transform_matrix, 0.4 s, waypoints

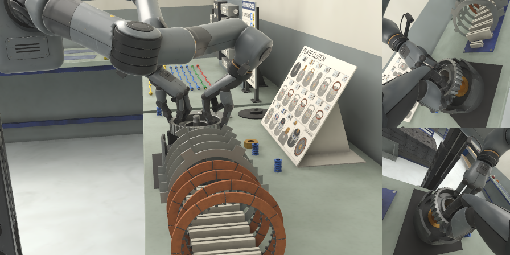R 496 -254 131, 5 -4 -100, -75 66 -7, 5, tips 17 36 123, 24 58 124, 6 57 124, -14 43 56. L 398 -162 133, 7 18 -98, -75 66 6, 4, tips 17 -38 123, 24 -58 125, 6 -59 125, -14 -43 56. Base. Camera 66 -1380 493, 29 91 -29, 95 -31 -4
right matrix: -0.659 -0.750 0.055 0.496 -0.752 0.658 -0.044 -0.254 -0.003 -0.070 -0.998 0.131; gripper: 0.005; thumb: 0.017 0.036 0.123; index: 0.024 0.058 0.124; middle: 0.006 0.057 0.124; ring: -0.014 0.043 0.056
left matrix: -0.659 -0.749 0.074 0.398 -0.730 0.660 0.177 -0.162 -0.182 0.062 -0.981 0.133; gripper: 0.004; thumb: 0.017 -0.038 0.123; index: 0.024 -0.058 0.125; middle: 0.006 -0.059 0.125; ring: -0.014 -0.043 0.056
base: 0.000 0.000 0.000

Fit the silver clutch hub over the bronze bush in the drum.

right matrix: -0.659 -0.750 0.059 0.494 -0.752 0.658 -0.045 -0.252 -0.005 -0.074 -0.997 0.126; gripper: 0.000; thumb: 0.024 0.075 0.102; index: 0.023 0.036 0.115; middle: 0.006 0.039 0.113; ring: -0.013 0.043 0.056
left matrix: -0.661 -0.747 0.076 0.396 -0.728 0.662 0.176 -0.161 -0.182 0.061 -0.981 0.128; gripper: 0.000; thumb: 0.019 -0.072 0.104; index: 0.023 -0.038 0.116; middle: 0.006 -0.040 0.114; ring: -0.013 -0.043 0.056
